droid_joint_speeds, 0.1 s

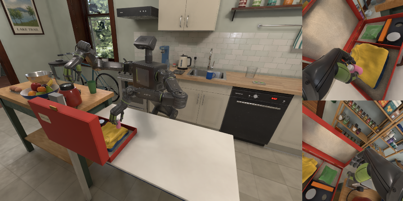R joints 99 19 -60 73 64 -89 33, 608 -65 1198, 9 4 -100, 96 27 9, 21, tips 15 29 124, 21 65 125, 4 65 125, -12 66 121, -28 68 109. L joints 78 56 -79 119 56 -69 51, 486 177 944, 1 0 -100, -96 27 -1, 25, tips 15 -26 124, 21 -65 125, 4 -67 125, -12 -61 122, -27 -63 109. Torso joints 399. Base. Camera 857 850 1469, -64 -62 -45, -70 71 1

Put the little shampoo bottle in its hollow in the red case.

[0.00, 0.00, 0.00, 0.00, 0.00, 0.00, 0.00, 0.77, 0.000, 0.000, 0.000, 0.000, 0.000, 0.000, 0.000, 0.000, 0.000, 0.000, 0.000, 0.000, 0.000, 0.000, 0.000, 0.01, -0.50, -0.01, -0.16, -0.12, -0.17, 0.16, 0.89, 0.000, 0.000, 0.000, 0.000, 0.000, 0.000, 0.008, 0.011, -0.011, 0.000, 0.000, 0.000, 0.000, 0.000, 0.000, 0.000, 0.000, 0.000, 0.00]
